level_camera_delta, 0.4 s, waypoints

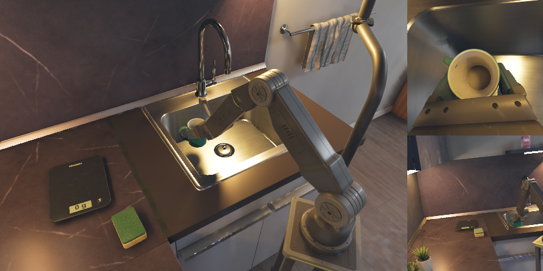R -21 763 880, -49 66 57, 76 0 65, 78. Camera 899, 0 67 74, 100 0 0

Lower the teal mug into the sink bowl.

R500532500500500500490
